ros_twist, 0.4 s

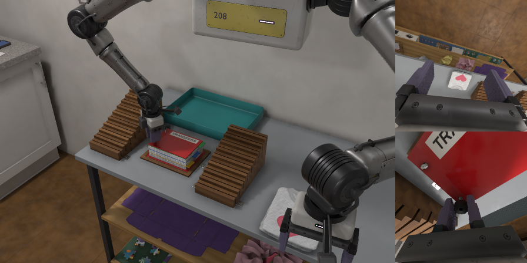R -2 -354 93, 0 0 -100, 58 81 0, 24. L 536 289 387, 0 0 -100, 0 -100 0, 94. Base. Camera 1016 275 943, -75 -33 -57, -40 92 0

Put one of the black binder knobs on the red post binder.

right_twist: {linear: {x: 0.000, y: 0.000, z: -0.013}, angular: {x: 0.00, y: 0.00, z: 0.00}}
right_gripper: {position: 0.018}
left_twist: {linear: {x: 0.000, y: 0.000, z: 0.000}, angular: {x: 0.00, y: 0.00, z: 0.00}}
left_gripper: {position: 0.094}
cmd_vel: {linear: {x: 0.000, y: 0.000}, angular: {z: 0.000}}
